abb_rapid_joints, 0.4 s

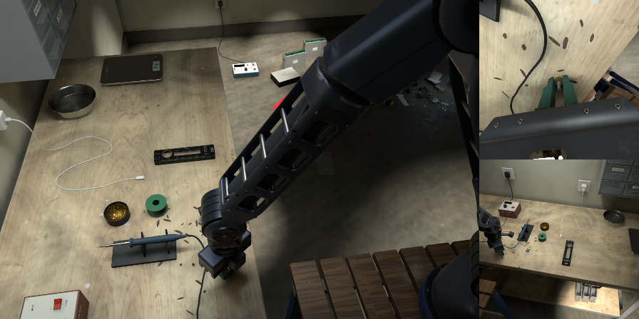R joints -60 24 17 128 -14 30 49, 288 436 13, 0 0 -100, 61 -79 0, 15. Camera -109 461 823, 67 -9 -74, -14 -99 0
MoveAbsJ [-59.7,24.0,16.6,127.5,-13.5,30.1,48.9], vmax, fine, tool0;
g_MoveTo 15.2;

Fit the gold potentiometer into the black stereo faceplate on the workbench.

MoveAbsJ [-58.3,20.8,15.4,125.6,-9.7,34.8,52.9], vmax, fine, tool0;
g_MoveTo 7.0;
